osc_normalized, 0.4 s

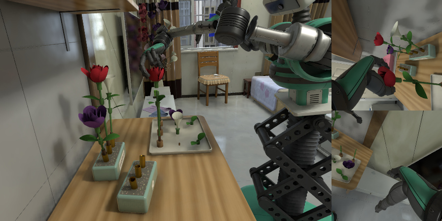R 402 -280 415, 0 0 -100, 100 0 0, 96, tips 15 -12 123, 21 106 124, 4 106 125, -13 107 122, -28 104 102. L 608 185 317, -29 49 -82, -61 -76 -23, 55, tips 15 -9 125, 24 -75 125, 6 -82 125, -10 -43 56, -22 -42 51. Base. Camera 403 986 472, 19 -92 -34, -98 -18 -4

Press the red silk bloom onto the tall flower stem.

[0.000, 0.000, 0.000, 0.000, 0.000, 0.000, -1.00, 0.000, 0.000, 0.000, 0.000, 0.000, 0.000, 0.000, 0.000, 0.000, 0.000, 0.000, 0.000, 0.000, 0.000, 0.000, 0.003, -0.001, -0.058, 0.007, 0.003, 0.000, 0.17, 0.000, 0.000, 0.000, 0.000, 0.000, 0.000, 0.000, 0.000, 0.000, 0.000, 0.000, 0.000, 0.000, 0.000, 0.000, 0.000, 0.000, 0.000]
